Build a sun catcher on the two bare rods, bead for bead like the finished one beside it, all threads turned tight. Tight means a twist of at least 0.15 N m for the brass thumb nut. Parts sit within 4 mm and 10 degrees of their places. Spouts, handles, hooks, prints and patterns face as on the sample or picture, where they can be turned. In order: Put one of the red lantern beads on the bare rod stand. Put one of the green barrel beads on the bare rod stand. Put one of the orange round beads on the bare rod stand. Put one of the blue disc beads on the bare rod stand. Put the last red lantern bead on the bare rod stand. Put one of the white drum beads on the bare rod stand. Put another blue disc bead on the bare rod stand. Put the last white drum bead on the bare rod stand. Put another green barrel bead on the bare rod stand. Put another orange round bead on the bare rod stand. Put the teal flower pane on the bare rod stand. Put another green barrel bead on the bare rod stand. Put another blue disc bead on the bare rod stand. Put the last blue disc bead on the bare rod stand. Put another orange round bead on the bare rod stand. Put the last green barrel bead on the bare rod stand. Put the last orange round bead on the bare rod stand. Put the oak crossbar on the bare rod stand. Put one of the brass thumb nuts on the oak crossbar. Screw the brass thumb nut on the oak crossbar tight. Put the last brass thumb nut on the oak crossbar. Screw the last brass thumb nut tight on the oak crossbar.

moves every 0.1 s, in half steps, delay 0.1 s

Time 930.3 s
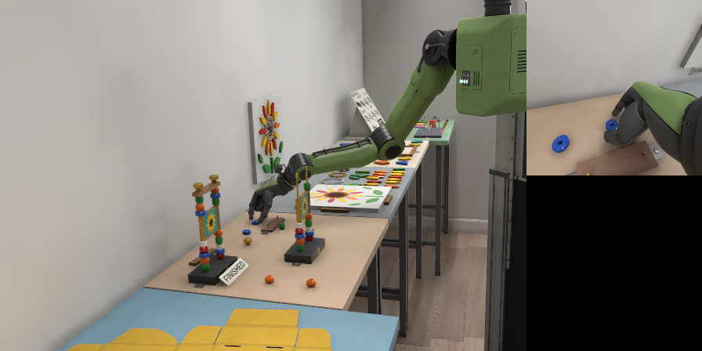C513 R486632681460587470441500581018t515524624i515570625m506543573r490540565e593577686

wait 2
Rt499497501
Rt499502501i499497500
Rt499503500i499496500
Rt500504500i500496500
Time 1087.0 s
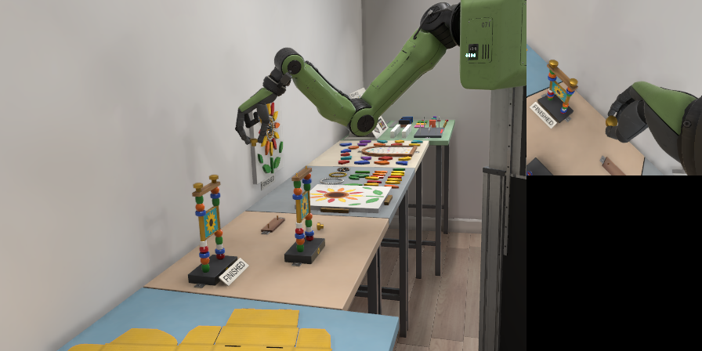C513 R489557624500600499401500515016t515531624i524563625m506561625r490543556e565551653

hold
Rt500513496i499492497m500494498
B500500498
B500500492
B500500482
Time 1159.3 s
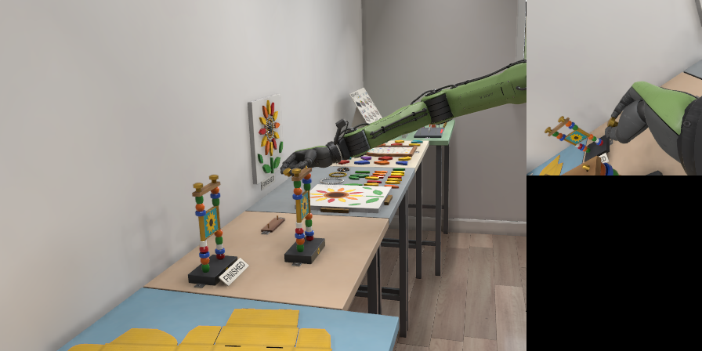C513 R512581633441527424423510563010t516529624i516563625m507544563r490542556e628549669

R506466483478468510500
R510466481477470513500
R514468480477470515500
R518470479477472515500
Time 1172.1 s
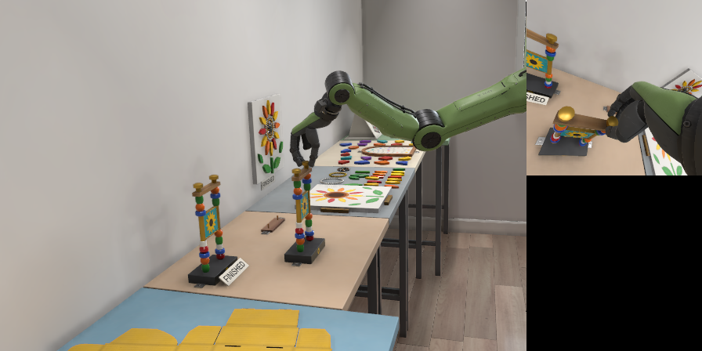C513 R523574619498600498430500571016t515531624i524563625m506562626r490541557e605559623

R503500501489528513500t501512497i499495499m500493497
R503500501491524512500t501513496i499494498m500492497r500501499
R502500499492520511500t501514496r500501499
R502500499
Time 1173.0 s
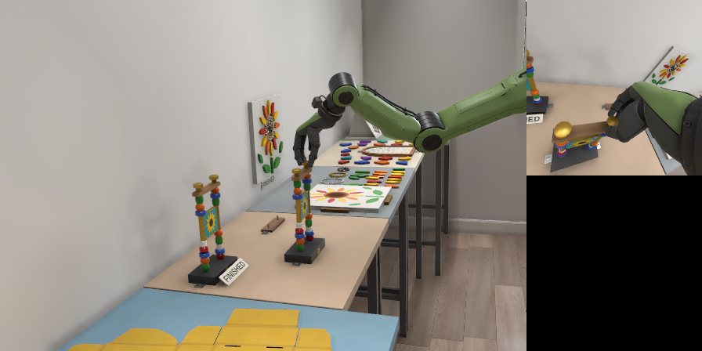C513 R524574619487599491444500583017t516530624i524563625m506562626r490543555e606560624

R501496497t500499500i500501500m499501500
Rt500498500i500502500m500502500
R499498498500498500500t500497500i500503500m500503500
R495500496503490496500t500496500i500504500m500504500
R492502491507478492500t500495500i500505500m500507500r500498505
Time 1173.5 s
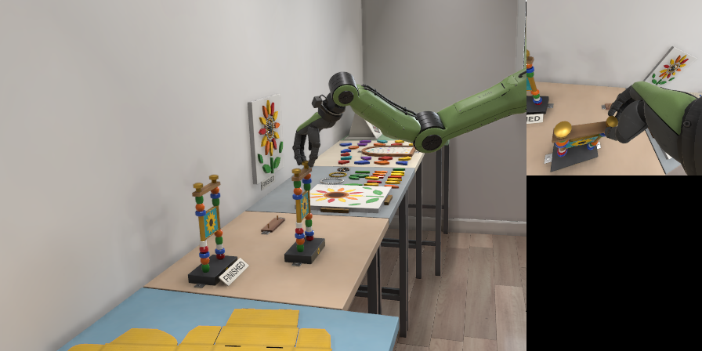C513 R523574619488599491443500582023t516528624i524566625m506565626r490543555e606560624

R492500491510472490500i500503500m500505500r500499505
R492498491510472490500r500499505
R492498491510472490500m501500500r500499506
R492500486508472491500
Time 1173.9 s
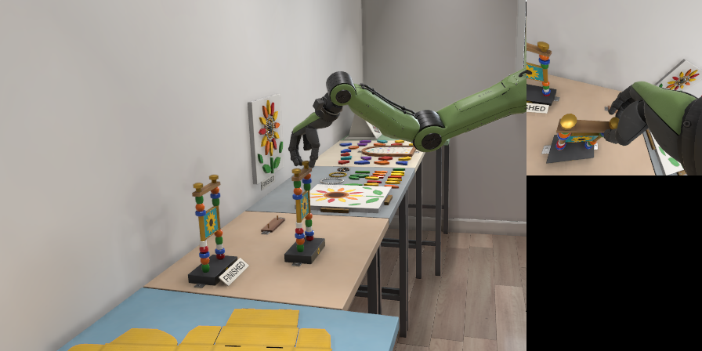C513 R522574617498600497427500569031t516524624i524570625m506571626r490541562e605559622

R498500469506476494500r500499504
R506500453503480498500
R514500467500492500500
R518500495500506500500t499500500
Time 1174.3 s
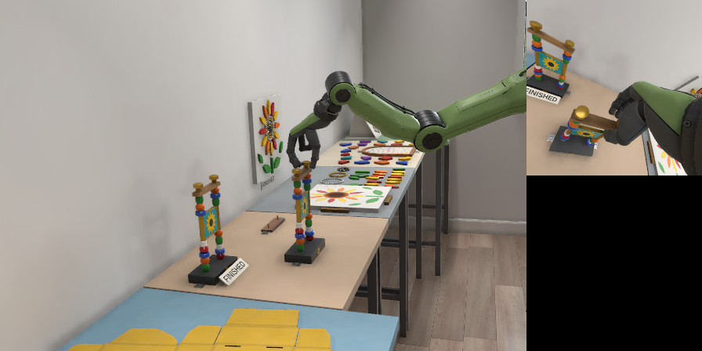C513 R523574610500600500419500558031t516524624i524570625m506570626r490540566e605560619

R510500517500510500500
R502500529500512500500
R514500541500520500500
R534500548499530498500m498499499
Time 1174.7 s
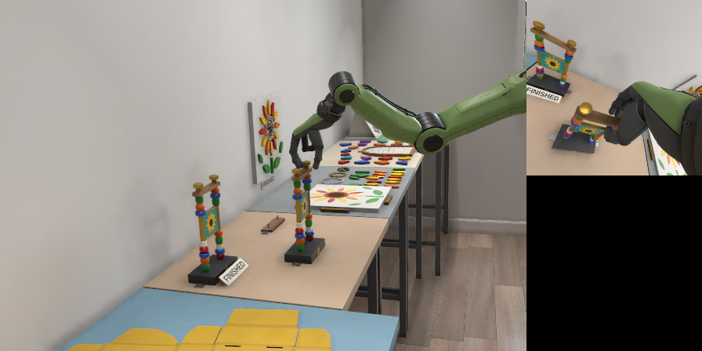C513 R524574614499600500424499565035t515523624i524570625m509577627r490540566e605560621

R544500533499528498500m497493498
R536498514499518498500m498492497
R500498525502508499500i498492499m500498500
R467498544i498490498
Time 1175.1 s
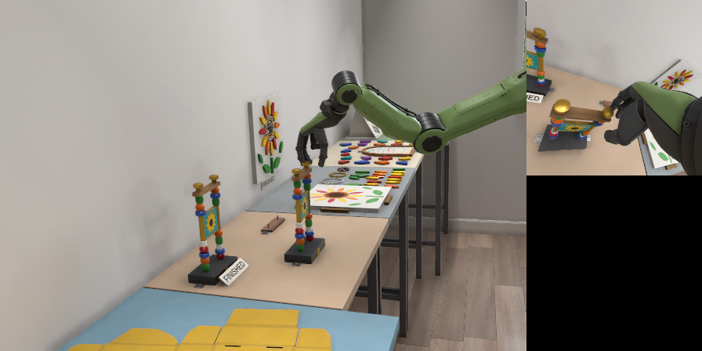C513 R530574619500600500433500575034t515523624i525576626m506569624r490540566e607561625

R455500534500494500500m501501501
R464502509500486500500i500500501
R483500487500486500500i500502501
R496498477501490502500t503502500
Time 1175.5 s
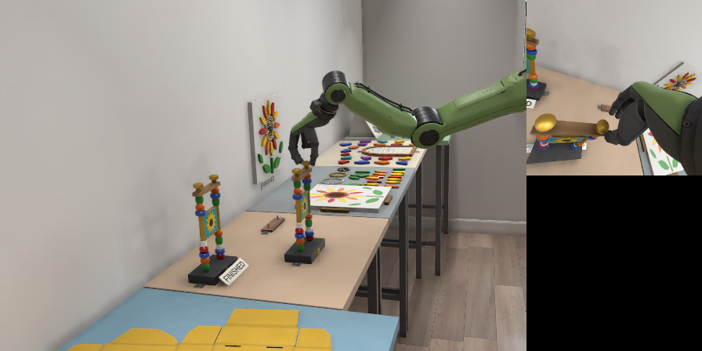C513 R522574624501600500428501570033t511521624i523569626m507570625r490540566e605557624

R492500474501490502500i500501500
R485502477499488503500t506503500
R478502485500486500500t507504500
R477500488500486500500t506506500
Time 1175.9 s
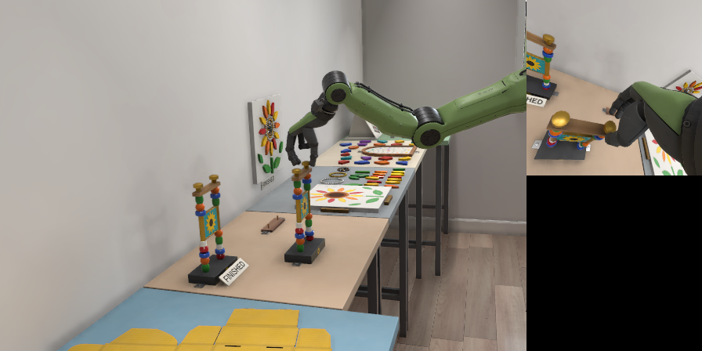C513 R520574619500600500423500563036t515519625i523570626m507570625r490540566e604557621

R500500463500488500500t504507499
R528500436500490500500t501506499
R538500449500498500500t498501500
R528498484500506500500t497498500
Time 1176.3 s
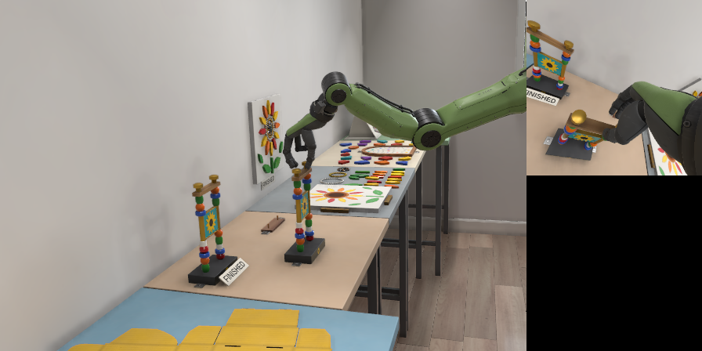C513 R522574611500600500419500558029t518526624i523570626m507570625r490540566e605560619

R515500506
hold
Rt499499500
R502500503500502500500m499500500
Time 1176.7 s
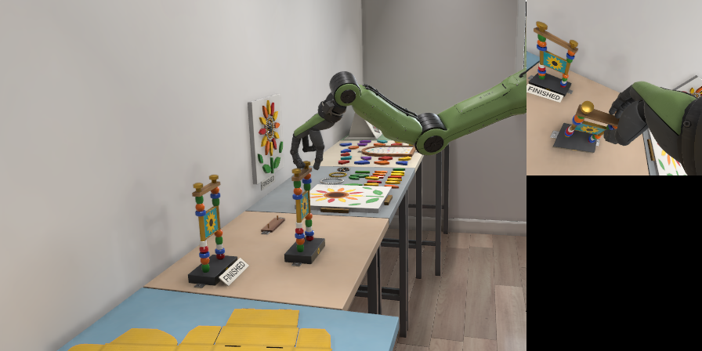C513 R524574610500600500420500560032t516523624i523570626m507571625r490540566e605561619

R502500503m498500500
hold
R501500506
R500500516499504498500
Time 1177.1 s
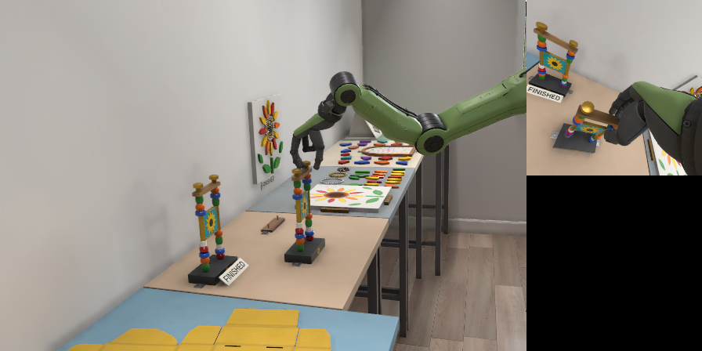C513 R524574610500600500420500561032t515523624i523570626m507570625r490540566e605561619

R501500530499510498500
R516500541499520498500
R535500549500530500500m498498499
R544500533500526500500m498492498
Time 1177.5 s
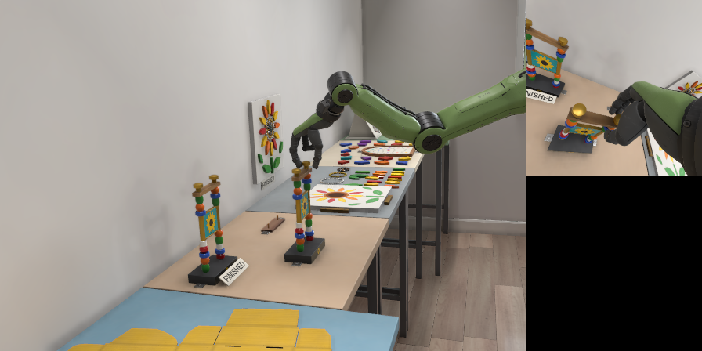C513 R526575617500600500428500569036t515523624i524574626m506575626r490540566e606560623

R535500513502518499500m499493498
R498500522i499492499m500499500
R465500543i499491498m501500500
R456500536499494498500i500495499m501501501
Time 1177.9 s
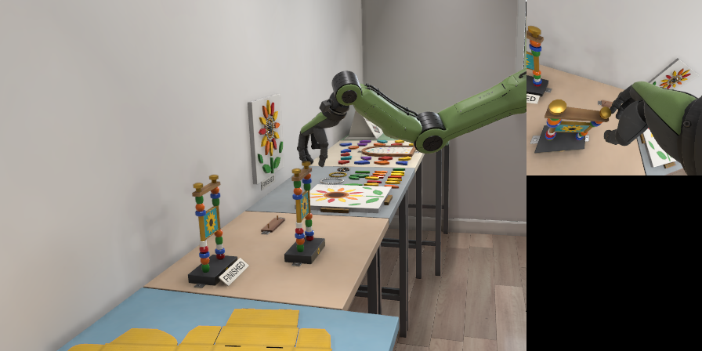C513 R525575624500600500433500574031t515523624i523569625m506570625r490540566e606559626

R466502510500488500500i501500500
R483500487500486500500
R494498478501490502500t502502500i500502500
R492500474501490502500t505503500
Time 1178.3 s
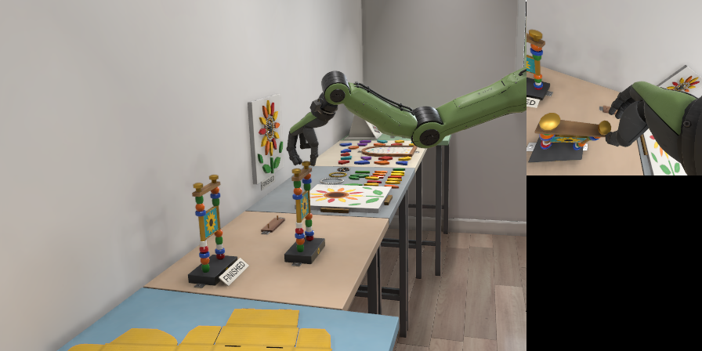C513 R522574623501600500428500569034t511521624i524569625m506570626r490540566e605557624

R485502477500486500500
R476502486500486500500t506505500
R478500489500486500500t505506500
R502500462500488500500t503507499
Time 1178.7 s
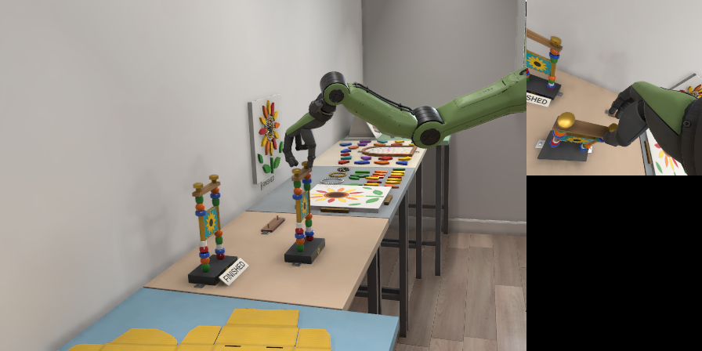C513 R518575619500600500421500562035t517521625i524570625m506570626r490540566e604556621

R528500436500490500500t501506499
R536500450499498503500t499501500
R527498487500506500500t498498500
R512500516500510500500t497498500
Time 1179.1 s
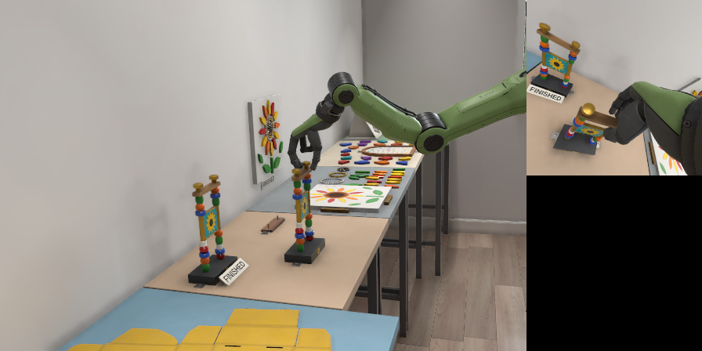C513 R524574610500600500420500560031t516525624i524570625m507571626r490540566e605561619

R502500529499512498500t498498500
R515500540499520498500
R535500547499528498500m498499499
R544502533500526500500m498493498
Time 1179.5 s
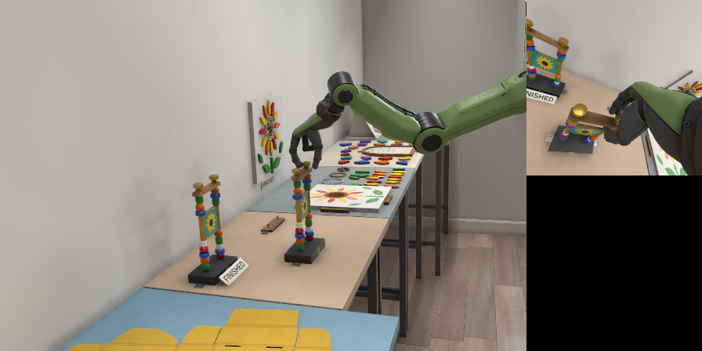C513 R527575618499600500429500571037t515523624i525577626m506573626r490540566e606561623

R534500515499518498500m499492498
R500500525501510497500i498491500m500498500
R466500542500502500500i499490499
R455500534500494500500m500501500
